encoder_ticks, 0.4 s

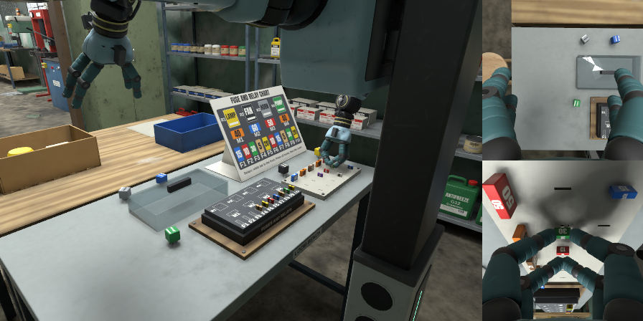R joints 36 87 -96 98 -63 30 -19, 241 -399 44, 0 38 -93, -100 -1 0, 11, tips 19 -13 128, 19 14 130, -19 4 127, -19 -4 127. L joints 113 86 -110 136 -108 74 -37, 436 293 368, 45 0 -89, 0 -100 0, 112, tips 19 66 131, 19 -66 131, -19 -66 131, -19 66 131. Torso joints 861. Base. Camera -220 600 491, 62 -69 -38, -74 -67 0
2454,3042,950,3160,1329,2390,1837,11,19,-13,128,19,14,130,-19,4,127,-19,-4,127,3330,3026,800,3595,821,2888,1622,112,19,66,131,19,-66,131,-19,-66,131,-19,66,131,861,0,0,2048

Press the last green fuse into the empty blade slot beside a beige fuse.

2472,3155,1003,3348,1191,2434,2016,0,19,19,107,19,-33,87,-19,-33,90,-19,33,90,3330,3026,800,3594,821,2887,1622,112,19,66,131,19,-66,131,-19,-66,131,-19,66,131,861,0,0,2048
